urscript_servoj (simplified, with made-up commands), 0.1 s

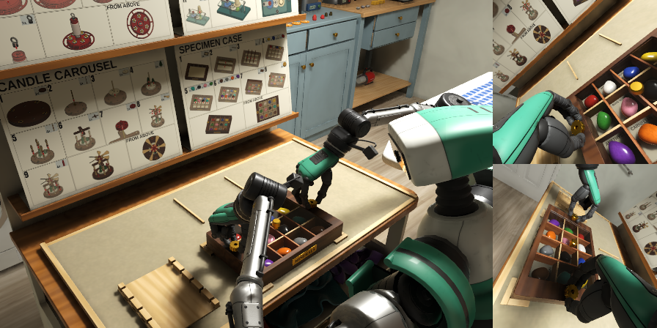R joints 132 48 -91 122 103 -58 10, 461 -11 72, 0 0 -100, 41 91 0, 18, tips 14 30 124, 24 63 125, 6 63 125, -10 40 61, -21 40 55. L joints 145 82 -100 134 83 -79 49, 481 240 72, -2 1 -100, -100 9 2, 20, tips 15 -30 124, 24 -64 125, 6 -65 124, -9 -40 61, -21 -40 55. Torso joints 82. Base. Camera -51 763 709, 60 -62 -50, -72 -70 1
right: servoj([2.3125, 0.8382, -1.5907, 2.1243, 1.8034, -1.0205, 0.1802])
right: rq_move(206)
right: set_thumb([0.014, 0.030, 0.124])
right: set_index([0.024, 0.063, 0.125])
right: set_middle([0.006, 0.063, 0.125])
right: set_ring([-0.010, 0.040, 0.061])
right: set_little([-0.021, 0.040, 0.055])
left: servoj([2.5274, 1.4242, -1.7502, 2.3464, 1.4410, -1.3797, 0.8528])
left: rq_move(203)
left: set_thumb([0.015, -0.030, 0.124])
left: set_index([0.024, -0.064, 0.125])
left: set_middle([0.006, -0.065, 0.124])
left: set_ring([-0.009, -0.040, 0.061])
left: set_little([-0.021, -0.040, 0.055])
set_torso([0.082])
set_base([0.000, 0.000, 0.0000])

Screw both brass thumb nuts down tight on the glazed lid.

right: servoj([2.4402, 0.7880, -1.6636, 2.2299, 1.5316, -1.1128, 0.8593])
right: rq_move(244)
right: set_thumb([0.017, 0.041, 0.121])
right: set_index([0.023, 0.055, 0.123])
right: set_middle([0.006, 0.058, 0.123])
right: set_ring([-0.010, 0.040, 0.060])
right: set_little([-0.021, 0.040, 0.053])
left: servoj([2.4662, 1.4912, -1.7215, 2.2389, 1.7134, -1.2071, 0.2124])
left: rq_move(244)
left: set_thumb([0.016, -0.043, 0.120])
left: set_index([0.023, -0.055, 0.122])
left: set_middle([0.006, -0.059, 0.122])
left: set_ring([-0.010, -0.040, 0.059])
left: set_little([-0.021, -0.040, 0.053])
